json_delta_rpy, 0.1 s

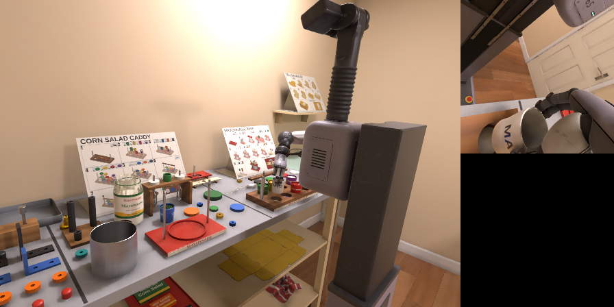R 320 -131 960, 5 11 -99, -55 83 7, 46, tips 13 9 104, 20 68 105, 5 68 105, -8 36 47. Base. Camera -300 753 1317, 71 -67 -23, -68 -73 6

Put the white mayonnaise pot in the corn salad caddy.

{"arm": {"grip": 0.39}}
